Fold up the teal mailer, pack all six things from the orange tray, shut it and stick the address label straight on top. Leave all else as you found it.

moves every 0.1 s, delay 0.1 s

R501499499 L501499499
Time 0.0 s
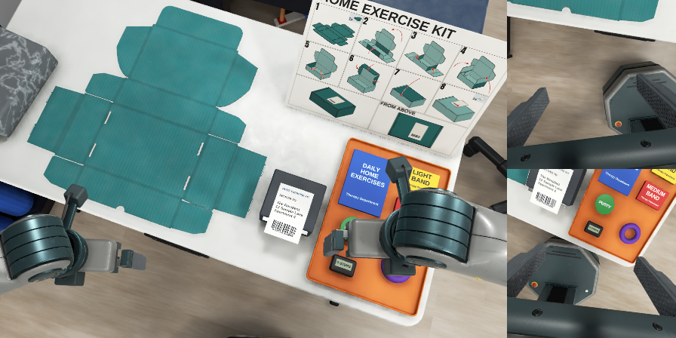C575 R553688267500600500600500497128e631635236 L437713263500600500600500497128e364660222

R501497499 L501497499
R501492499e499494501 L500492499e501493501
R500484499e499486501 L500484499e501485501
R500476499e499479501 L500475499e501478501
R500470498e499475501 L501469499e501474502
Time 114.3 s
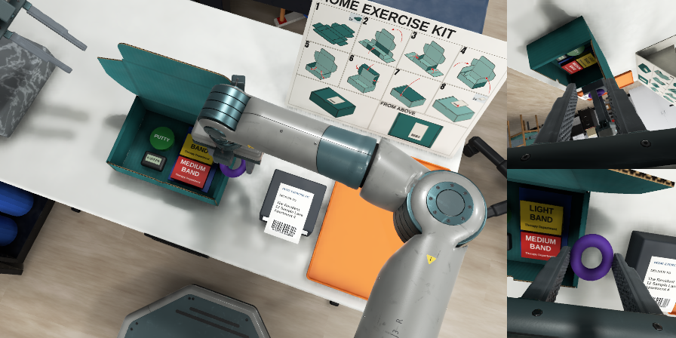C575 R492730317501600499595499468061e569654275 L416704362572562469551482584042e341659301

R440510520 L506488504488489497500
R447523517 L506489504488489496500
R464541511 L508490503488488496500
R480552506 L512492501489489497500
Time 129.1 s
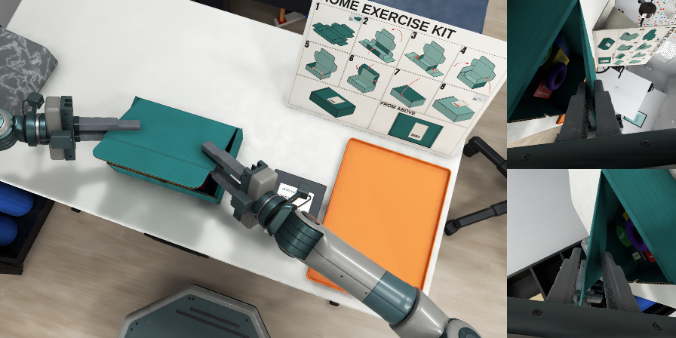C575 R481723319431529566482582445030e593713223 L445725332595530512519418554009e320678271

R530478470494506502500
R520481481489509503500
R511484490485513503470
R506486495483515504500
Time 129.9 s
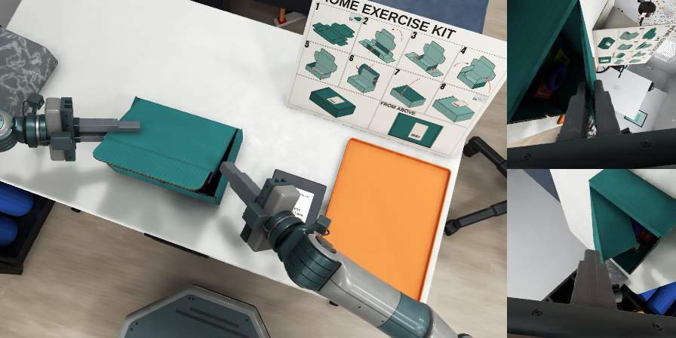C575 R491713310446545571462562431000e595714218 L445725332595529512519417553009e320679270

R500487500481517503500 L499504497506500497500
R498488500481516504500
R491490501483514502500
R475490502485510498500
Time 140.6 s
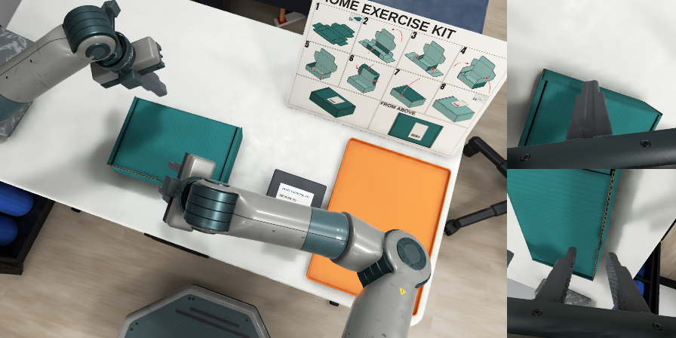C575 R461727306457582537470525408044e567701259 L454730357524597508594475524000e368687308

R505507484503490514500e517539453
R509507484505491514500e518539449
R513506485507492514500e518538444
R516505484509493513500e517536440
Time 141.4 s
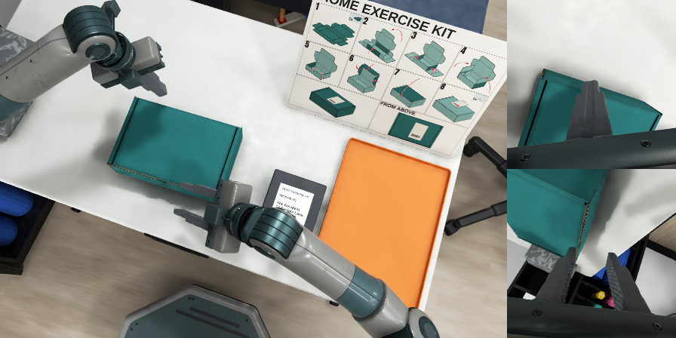C575 R468732296429561535480530407044e578725225 L454730357524597508594474524000e368688308

R534505484515500507500e514516429
R537505483516501505500e513511430
R539504483516502503500e513506431
R540504482517503501500e512502432
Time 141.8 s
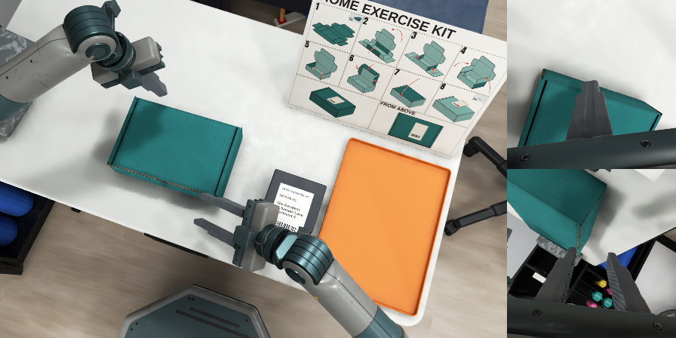C575 R479734291423548543477543412044e583731202 L454730357524597508594475524000e368687308

R540503482517504499500e511498434
R540503481517504498500e511494437
R540502481516504496500e511491441
R539501481515505495500e510488445 L500499499
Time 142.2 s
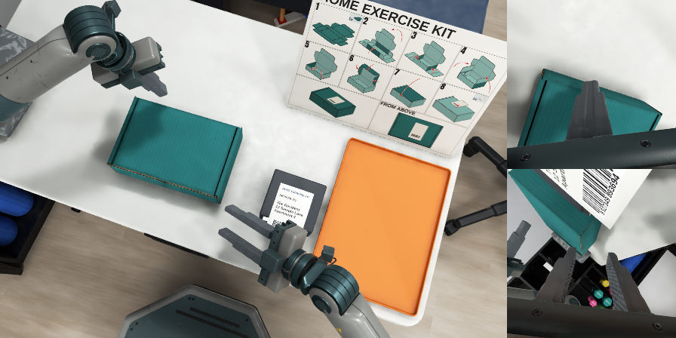C575 R492735286425538554474558423044e587731180 L454730357524597508594475524000e368687308

R537500481514504494500e509486450
R534499482514504493500e509484454
R532498483513504493500e508484459
R529497484512503493500e507484463
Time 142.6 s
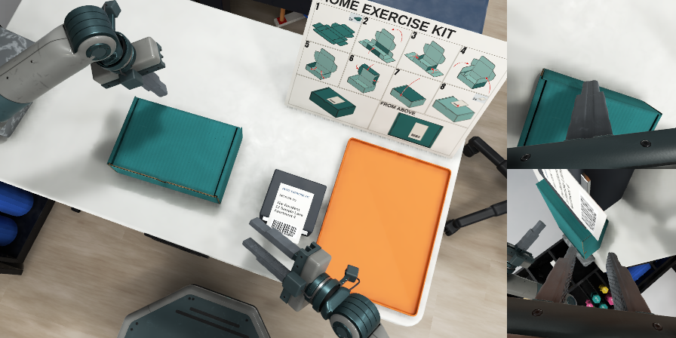C575 R505736280430533563475572435044e591726163 L454730357524597508594475524000e368688308

R526497485510503493500
R523497486509503493500
R519497488508502493500e505486477
R516497490507502494500e504488481
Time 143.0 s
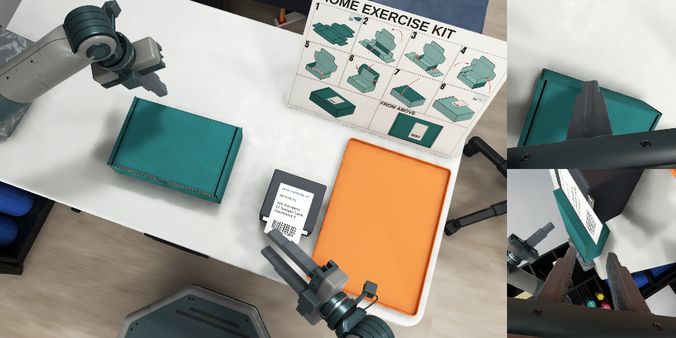C575 R514735275435530569479581445044e594720152 L454730357524597508594475524000e368688308

R513497492506501495500e503491485
R510497493504501496500
R506497495503501497500
R503498497
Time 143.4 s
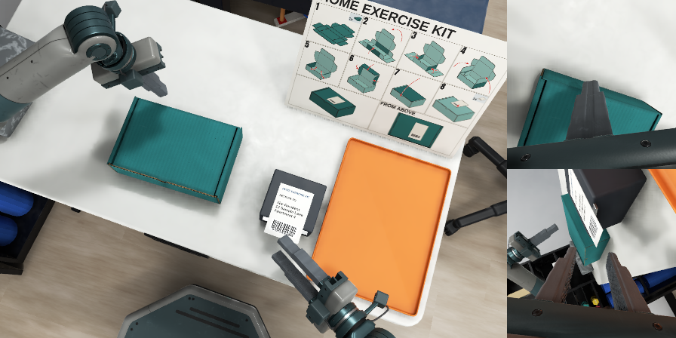C575 R519734273438529572483586451044e595717146 L454730357524597508594475524000e368688308

hold
hold
R500500499
hold
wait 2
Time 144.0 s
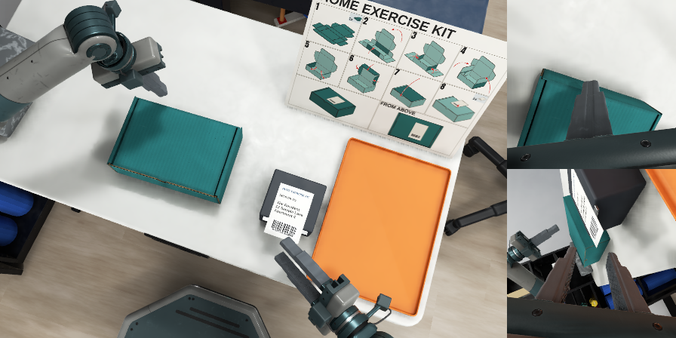C575 R520734272438529573484587453044e595716145 L454730357524597508594475524000e368688309

hold
hold
R499499500
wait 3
R499503507
R499506516
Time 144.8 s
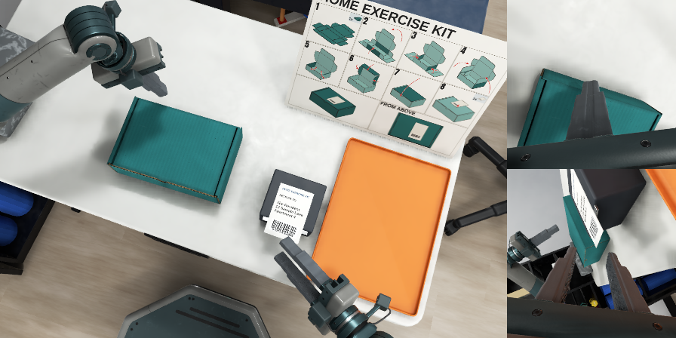C575 R520734272438529573484587452044e595717145 L454730357524597508594475524000e368688308

R499509523
R500509524
R500506517
R500502509500500500460
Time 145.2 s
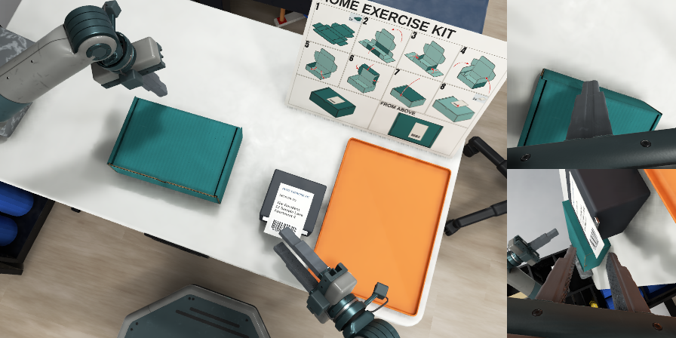C575 R519737278438529573484587453044e593721150 L454730357524597508594475524000e368688309

R500498503500500500460
R500496502500500500460
R501496501
R500497500
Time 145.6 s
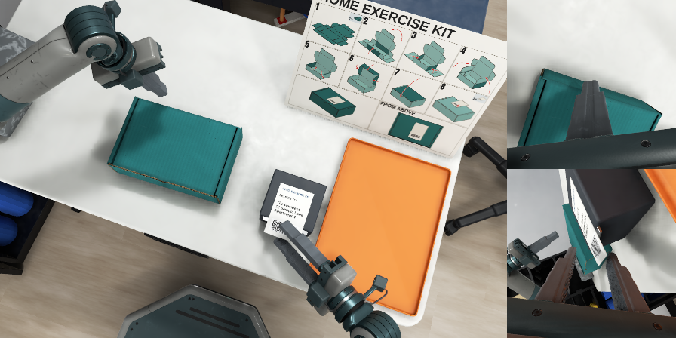C575 R520737281438529573484587452044e593722153 L454730357524597508594475524000e368688308

hold
R500495500500500500479
R501478504
R502458510
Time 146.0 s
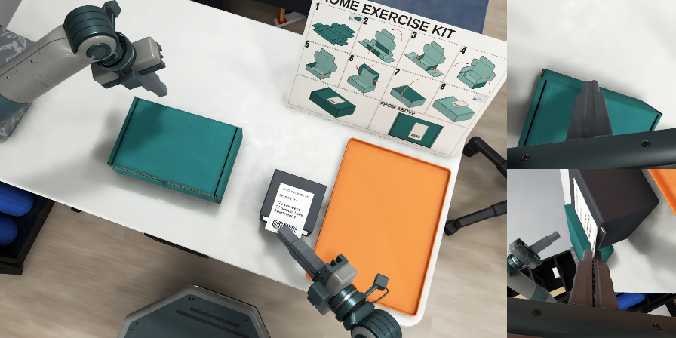C575 R520736282438529573484587452000e593722153 L454730357524597508594475524000e368688308

R496447518
R486449524501499500500
R470464531
R457480536
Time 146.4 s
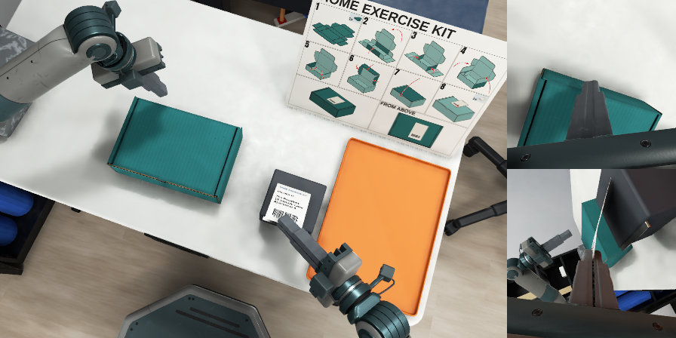C575 R519722286438529573484586452000e593724162 L454730357524597508594475524000e368688308

R448491540500499500500
R444496541500498500500
R443497541
R443498541500498500500
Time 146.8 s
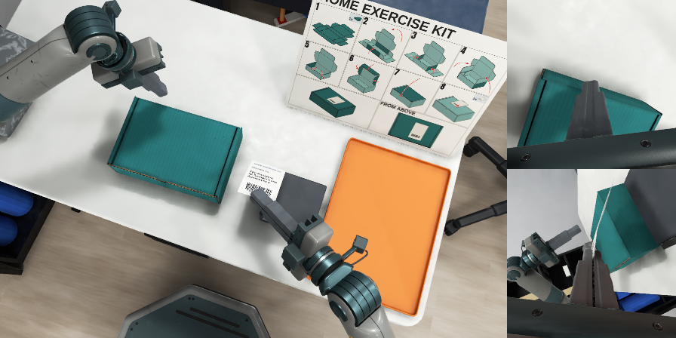C575 R504718299437529572485587452000e580736182 L454730357524597508594475524000e368688309

R443498540
R442499538500498500500
R439501534
R437503529
